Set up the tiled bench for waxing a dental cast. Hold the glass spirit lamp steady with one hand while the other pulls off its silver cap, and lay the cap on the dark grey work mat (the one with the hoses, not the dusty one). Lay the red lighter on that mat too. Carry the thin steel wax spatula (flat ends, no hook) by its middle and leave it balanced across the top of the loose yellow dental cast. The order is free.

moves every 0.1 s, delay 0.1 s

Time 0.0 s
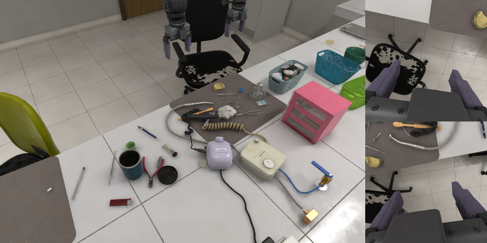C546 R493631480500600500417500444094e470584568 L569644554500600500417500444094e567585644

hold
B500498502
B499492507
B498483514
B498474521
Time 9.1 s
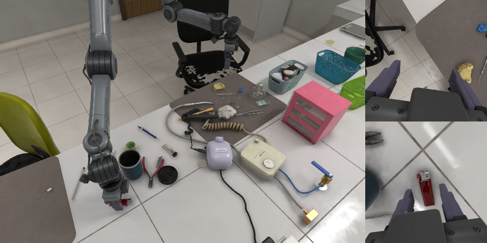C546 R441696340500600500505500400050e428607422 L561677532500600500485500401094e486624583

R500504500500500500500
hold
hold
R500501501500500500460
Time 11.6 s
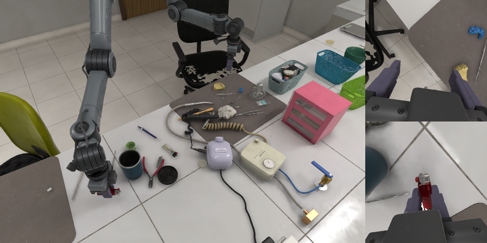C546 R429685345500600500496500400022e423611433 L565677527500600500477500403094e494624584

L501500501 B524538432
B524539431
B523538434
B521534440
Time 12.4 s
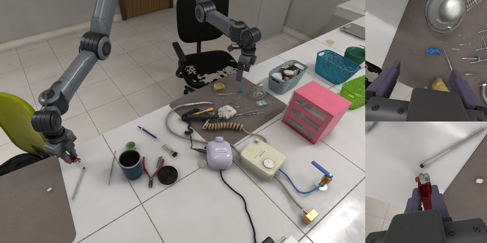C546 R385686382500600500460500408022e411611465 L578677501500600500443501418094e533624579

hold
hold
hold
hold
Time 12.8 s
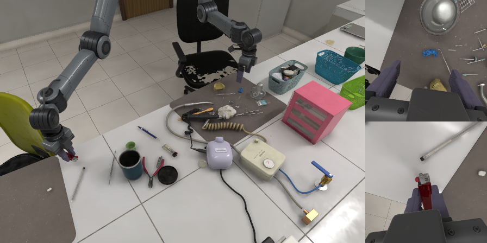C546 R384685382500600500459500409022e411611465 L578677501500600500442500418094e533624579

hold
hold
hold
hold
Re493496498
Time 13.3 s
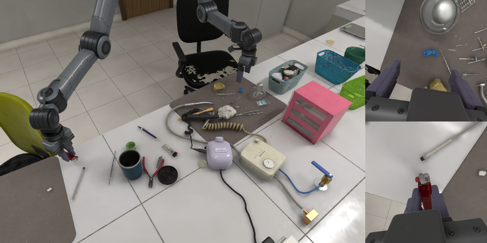C546 R384685382500600500459500409022e411611465 L578677501500600500442500418094e533624579

Re489493496
Re489491495
Re490490494
R503500502e492494498
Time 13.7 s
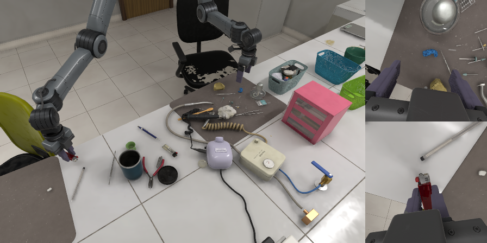C546 R384686382500600500459500409022e408608464 L578677501500600500442500418094e533624579

R511500508499499499500
R522500516498498497500
R533501525498496496500
R539501530497496496500
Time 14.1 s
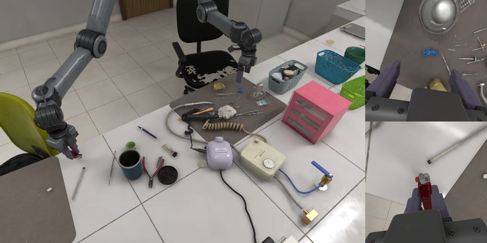C546 R391685387502600498461499408022e411615471 L578677501500600500442500418094e533624579

R541500532497496496500
R543500533497495496500
R544500533497495497500
R544500533498495497500
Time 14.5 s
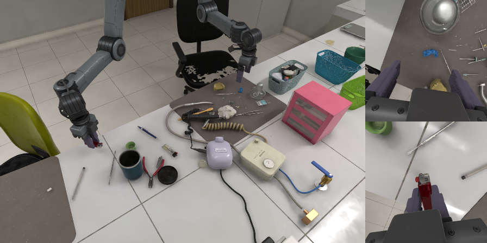C546 R410685401508599492468495405022e428626486 L578677501500600500442500418094e533624579

R544500533498495497500
R544500533497495497500
R544500533498494498500
R544501534498494499500
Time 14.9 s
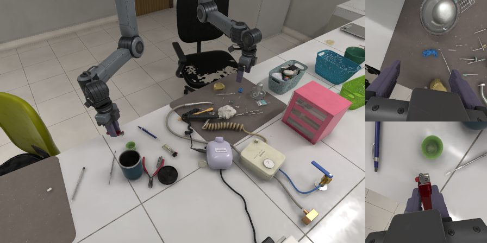C546 R428685413512599489474492404022e441630497 L578677501500600500442500418094e533624579

R543500533498494499500
R542500533499494499500
R542500533499494500500
R542501533499494500500
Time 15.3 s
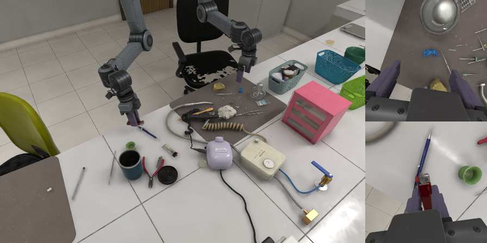C546 R450685429514598488484490402022e447631519 L578677501500600500442500418094e533624579

R542501533500494500500
R542500533500494501500
R542500533500494502500
R541501534501494502500
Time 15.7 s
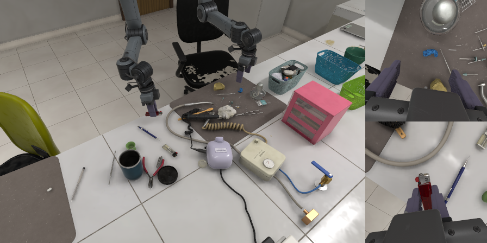C546 R467685442513598488492489401022e440631528 L578677501500600500442500418094e533624579

R542501534502494502500
R542500534502494503500
R541500534502495503500
R541501534502495503500
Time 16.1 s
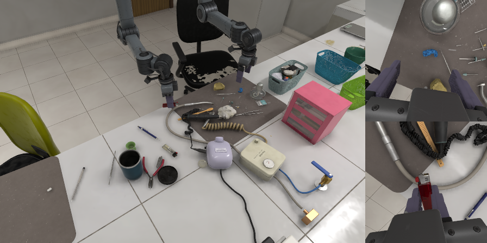C546 R488685459509599491503491400022e429631528 L578677501500600500442500418094e533624579

R542500534503495503500
R541500534503495504500
R542500535503495504500
R540502533504496504500
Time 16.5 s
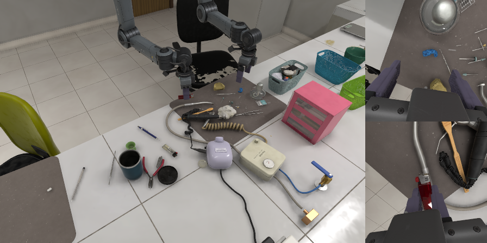C546 R505685472505600495510495401022e433632524 L578677501500600500442500418094e533624579

R536509530503497503500
R529517524502497502500
R514522512
R503522503
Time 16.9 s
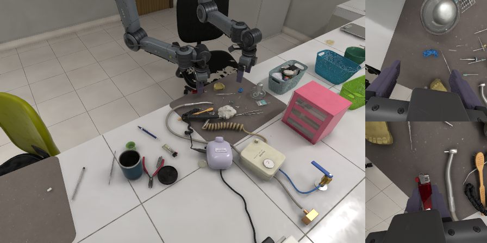C546 R522690485500600500516500401022e442632515 L578677501500600500442500418094e533624579

R499518499
R499512499500500500518
R500506500
hold
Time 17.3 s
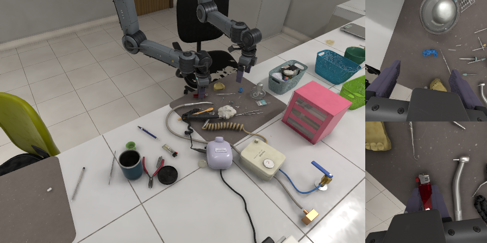C546 R522697485500600500516500401022e440632511 L578677501500600500442500418094e533624579

hold
hold
hold
hold
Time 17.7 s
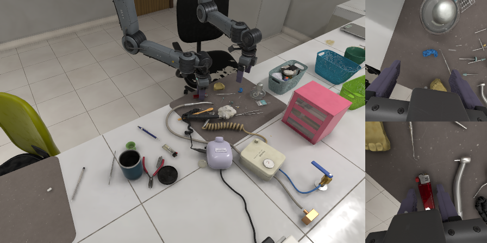C546 R522697485500600500516500401040e440632511 L578677501500600500442500418094e533624579

hold
R501489500 L502499498500500500470
R504477500500501499540 L504498497
R516470501500503495540 L506496496500499500500
R528470502499505490540 L506496495
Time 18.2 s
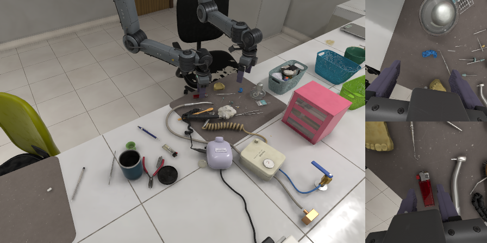C546 R524691486502600500514500401040e443632516 L579677500500600500442500418094e534624578

R539476503498507487540 L507495493500499500500
R544484503498507485534 L508495492500499500500
R542491503498508483500 L510494491500499500500
R538495503499508483500 L510494491500498500500
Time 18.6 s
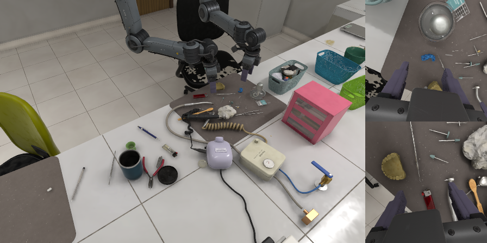C546 R539682486519598496505495400088e445631512 L582675497500600500444500417064e536622575

R535498503499507483500 L510493490
R536498504499507483500 L511493491500499500500
R535499503499508483500 L511493491500499500500
R535500503500508482500 L509494492500498500500
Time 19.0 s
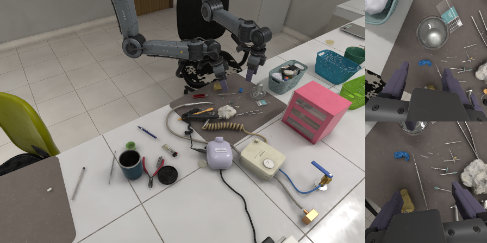C546 R555680487542590490492493401094e443630498 L586672493500600500445500416064e539618570

R535502502500507482500 L508495493
R536503502500507483500 L507496494
R536504502500507484500 L506497495
R534505503500506485500 L506497496499499500500
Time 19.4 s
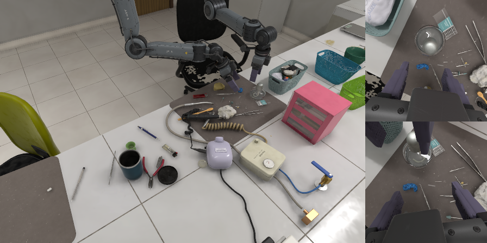C546 R573681488564575482477497403094e449628493 L590669489500600500447500415064e542614565

R526505502499505488500 L504498497
R516505501500503492500 L503498497
R508503500
R502501499
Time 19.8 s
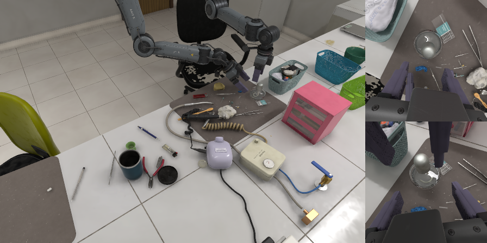C546 R583683489574564478471500404094e455627496 L592668488500600500448500415064e543613564

hold
hold
hold
R508506498 L505507498
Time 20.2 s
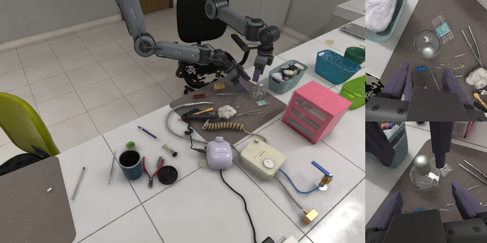C546 R583683489574564478471500404094e455627496 L592669488500600500448500415064e543613564

R517512496 L510514495
R524515494 L513516493
R526516493 L512516493
R522514494 L506516496
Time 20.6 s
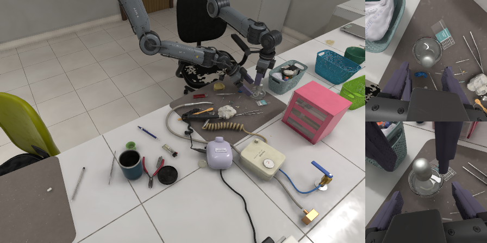C546 R591688486574564478471500404094e467624498 L596675485500600500448500415064e547608559

R517510496 L502515499
R513507496 L500514500
R512505496 L500512500
R507502498 L500506499
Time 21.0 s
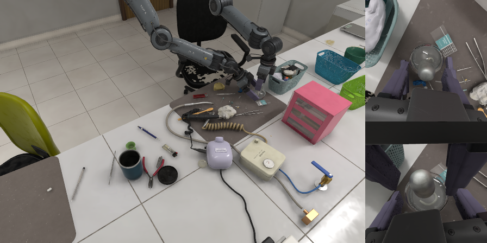C546 R598692484574564478471500404094e475620500 L597681485500600500448500415064e548606558

R502500500 L500502500
hold
R499500500499501500460 L500500501500500500460
R500500500499501500460 L500500500500500500460
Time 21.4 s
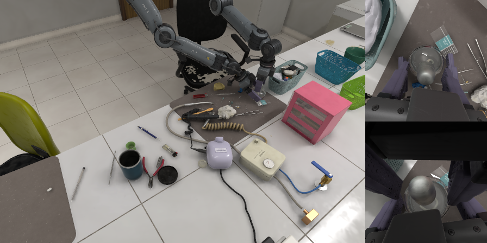C546 R600693484574564478471500404094e478619500 L597682485500600500448500415064e548606558

R501500501500500500460 L500500500501500500460
R500500500500500500460 L500500500500500500460
R500500499500500500460 L500500499500500500460
R500500500500500500490 L500501501500500500465
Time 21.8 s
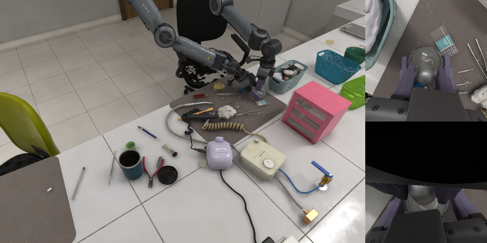C546 R600693484574564477470500404079e478619501 L597682485500600500448500415034e548605557

R500500500500500500490
R500500500500500500490
hold
hold
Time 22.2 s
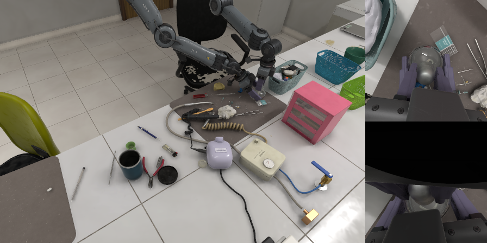C546 R600693484574564477471500404079e478619501 L597682485500600500448500415034e548606557

hold
hold
hold
L500497501
R500501500 L500493501
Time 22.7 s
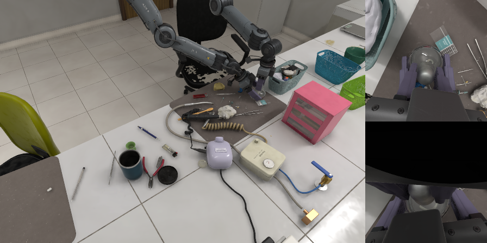C546 R600693484574564477471500404079e478619501 L597682485500600500448500415034e548606557

L500490500
L500489500
L500487500
L500485499
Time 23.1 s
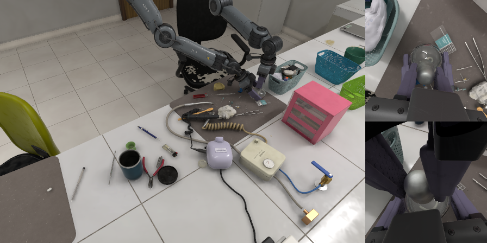C546 R600693484574564477471500404079e478619501 L597678485500600500448500415034e547607559

L500484499
L500486500
L500492500
hold
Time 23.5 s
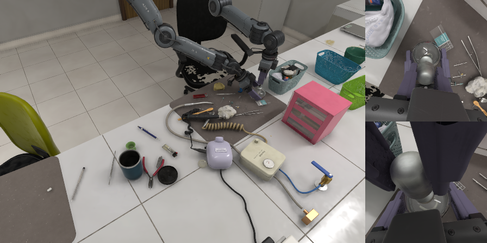C546 R600693484574564477471500404079e478619501 L597671485500600500448500415034e547608559

L500499499
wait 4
R500501500500500500515
hold
hold
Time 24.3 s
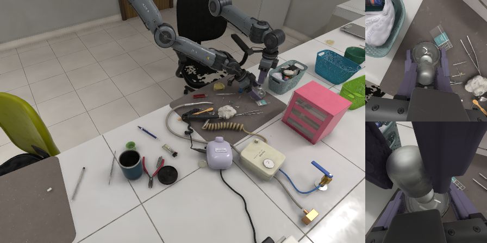C546 R600693484574564477470500404079e478619501 L597671485500600500448500415034e547608559

hold
hold
hold
R499498501 L500500501
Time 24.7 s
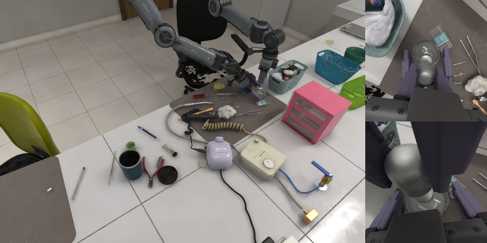C546 R600693484574564477470500404094e478619501 L597671485500600500448500415034e547608559

R492493502 L498498503500503500500
R481487504e470514489 L497496506500507500500
R469481506 L494495509500512500500
R460478507500500501460 L493495511500515500500
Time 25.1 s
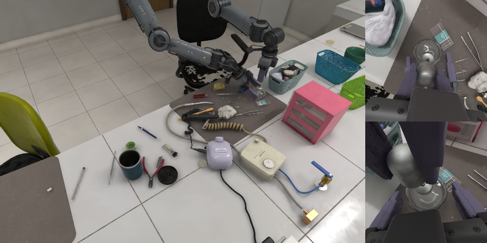C546 R592687486574564477471500404094e466624497 L596669487500600500439500421034e546611562

R452483501501503505460 L493497513500516500500
R447490494501507508460 L493500514501517500500
R445494489501508509500 L493503513501518500500
R444496488501508510500 L493505512500518500500
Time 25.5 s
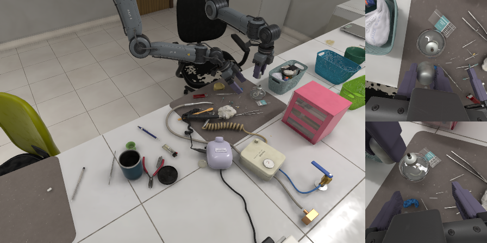C546 R569682485565571473463498407080e445629494 L593669493500600500420500440034e543616568

R445497484501508510460e463499489 L493506512500517500500
R446496481501509510469e465497487 L494507511500517500500
R448495476501509509500 L494508510500518501500
R449495473501509509500 L495508510500518501500
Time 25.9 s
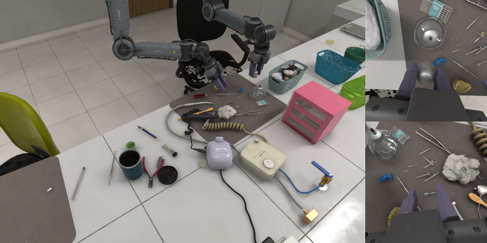C546 R545680478550580468452494412034e428628490 L590672498500600500407500464034e540620573

R450495471501510509500 L495509510500517500500
R452495469501511509500 L495509510500517500500
R452495467502512508500 L494509510500518500500
R453494466503513508500 L494508510500518500500
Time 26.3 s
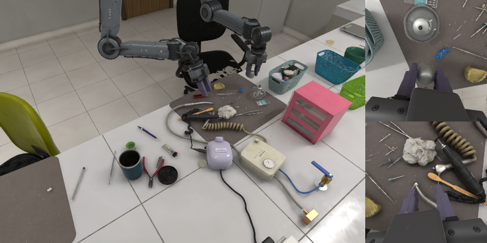C546 R526677467536586463442490419034e418626489 L588676502500600500401500487034e538622576

R454494466503514507500 L494509511500517500500
R455494466502514506500 L495508510500517500500
R456494465502513506500 L494509511500518500500
R457493464503513506500 L493509512500518500500
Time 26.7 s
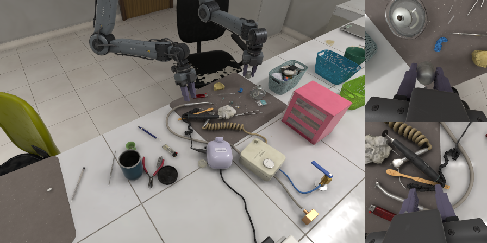C546 R504674452519590462428487432034e408625496 L586679507500600500401500514034e536624580

R458494465504513505500 L493509514500517500500
R457495464504513504500 L493509513500516500500
R457495463504513503500 L494515512501514500500
R458496463504513503500 L495521509501510500500
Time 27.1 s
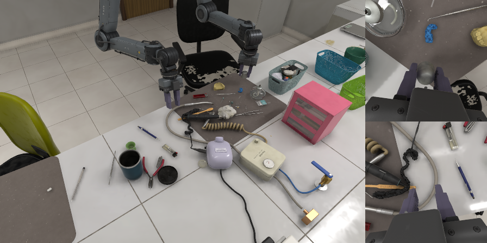C546 R485672437506594465417486447034e409628510 L583684513500600500408500539034e533627585

R460498464504513502500 L497524505500505500500
R460499463505513502500 L499522501
R459500463506513501500 L501517500
R461502463506513500500 L501512499499500500520
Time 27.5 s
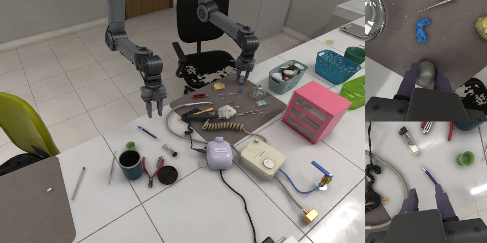C546 R463671420497597474407488465034e422631513 L582694515500600500411500546034e536627588

R462505463506511500500 L500507500
R462506462505509500500
R463508462505509499500
R464511463506509498500
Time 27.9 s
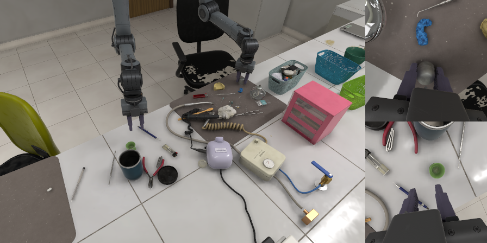C546 R448673406495598482403491477034e429631505 L582696514500600500411500546041e536627589

R466515462507509498500
R467517462507508498500
R470518465506507498500
R473518469505507498500 L500498500
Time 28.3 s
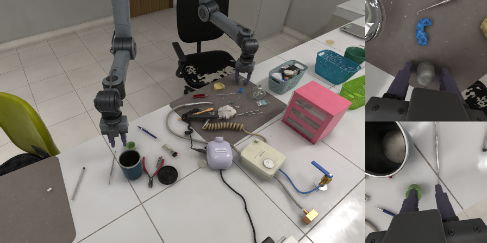C546 R430681388498600495400498491034e433625482 L582696514500600500411500546054e536627589

R480514477504505498500 L500490500
R487509484503503499500 L500480500
R494505492501502500500 L502469501
L506463504500500500540
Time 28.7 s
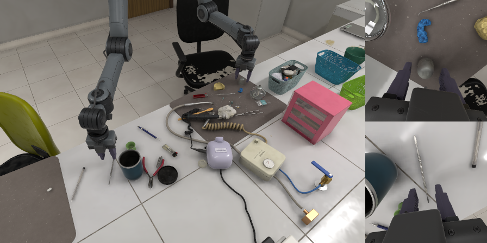C546 R423686381500600500400500497034e432619471 L582688514500600499411500546054e533627588

R501500501500500500500 L520471513498500498500
L532482521495500496500
L536491524494500496500
L533495521494500496500
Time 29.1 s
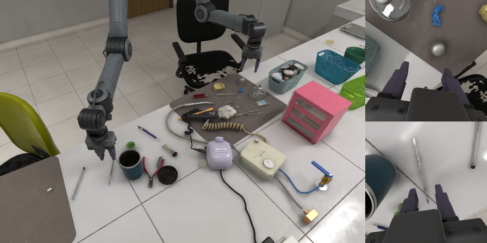C546 R424686381500600500400500497034e432619471 L594678522504600493411507546078e532628589

L524496515495500496500
L516498510497499497500
L508499505
L503499501500500500500
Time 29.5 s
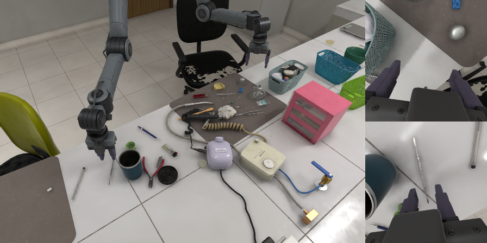C546 R423686381500600500400500497034e432619471 L602677527508599488411513544094e533628592

L500500499
hold
hold
hold
R500508496
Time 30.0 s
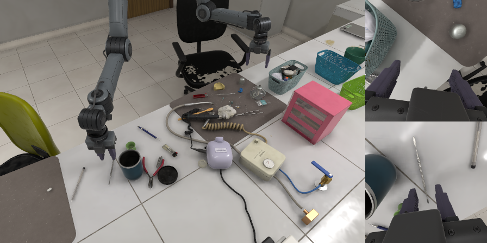C546 R423686381500600500400500497034e432619471 L602677527508599488411513545094e533628591

R500515492
R500517491500499500500
R500517492
R501514495
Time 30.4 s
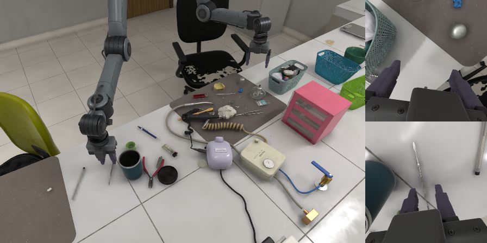C546 R423691379500600500400500496034e431616466 L602677527508599488411513545094e533628591

R500511498
R500510499
R500509499
R500505500
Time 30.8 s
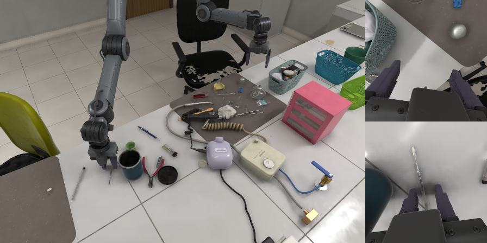C546 R424698377500600500400500496034e431613462 L602677527508599488411513545094e533628591

hold
R500501501
R500501500500500500466
R500500500
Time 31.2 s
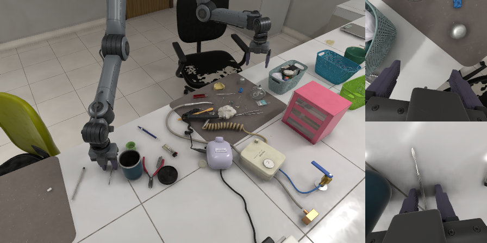C546 R424698377500600500400500496034e431613462 L602677527508599488411513545094e533628591

hold
hold
hold
hold
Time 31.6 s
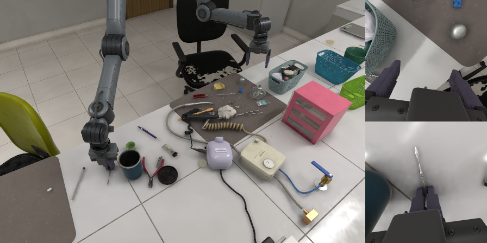C546 R424698377500600500400500496005e431613462 L602677527508599488411513545094e533628591

R500499500
R500493500
R500485500
R500479500
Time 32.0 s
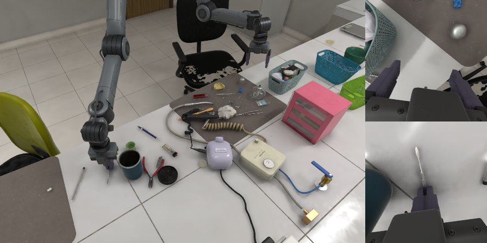C546 R424695377500600500400500496005e431614464 L602677527508599488411513545094e533628591

R500476500
R500480500
R500486500
R500493500
